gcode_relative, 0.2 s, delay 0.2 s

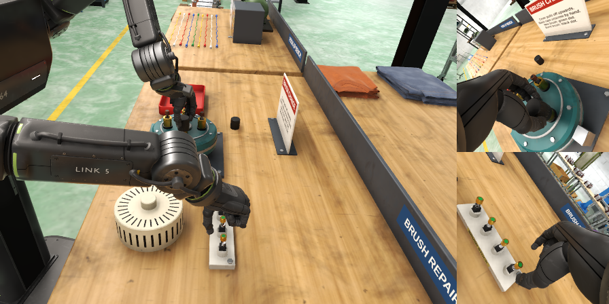R 675 -218 973, 0 0 -100, 81 58 0, 30, tips 13 10 105, 12 69 105, 5 37 62, -9 33 56, -18 33 50. L 509 67 1016, 0 1 -100, -24 -97 -1, 27, tips 11 -18 104, 20 -58 105, 5 -58 105, -9 -36 47, -18 -35 43. Base. Camera 731 -655 1435, -12 82 -56, 98 19 7

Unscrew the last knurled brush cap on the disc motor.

T1 G91 G1 X-0.3 Y-0.1 Z0.2 A0.0 B0.0 C0.0 S30.8
T2 G91 G1 X-0.1 Y-0.6 Z0.6 A-0.3 B-0.3 C-24.1 S36.1
T2 M100 (thumb) 0.2 -1.3 0.0
T2 M100 (middle) 0.1 1.0 0.0
T2 M100 (ring) 1.0 2.0 4.2
T2 M100 (little) -0.1 0.2 2.2
